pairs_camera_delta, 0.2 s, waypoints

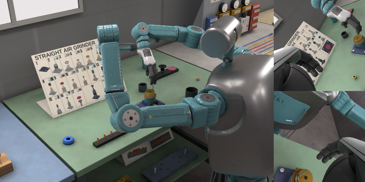R 63 -63 1614, 3 88 47, 25 45 -86, 80, tips 16 -1 124, 23 93 125, 7 95 125. L -95 -64 1314, 2 88 48, 18 47 -86, 56, tips 15 -12 124, 21 -82 125, 4 -83 125. Base. Camera 861, -1 -88 -48

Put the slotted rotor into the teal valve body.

R: position x=+7 y=-34 z=+38 rotation rx=-0.2 ry=+22.8 rz=+12.5 grip=-22 thumb thumb_x=+0 thumb_y=+13 thumb_z=+0 index index_x=+0 index_y=-12 index_z=+0 middle middle_x=+0 middle_y=-12 middle_z=+0 | L: position x=+1 y=+0 z=+0 rotation rx=-0.1 ry=+0.0 rz=+0.0 grip=+1 thumb thumb_x=+0 thumb_y=+0 thumb_z=+0 index index_x=+0 index_y=+0 index_z=+0 middle middle_x=+0 middle_y=+0 middle_z=-1 | base forward=+0 left=+0 turn_left=+0.0
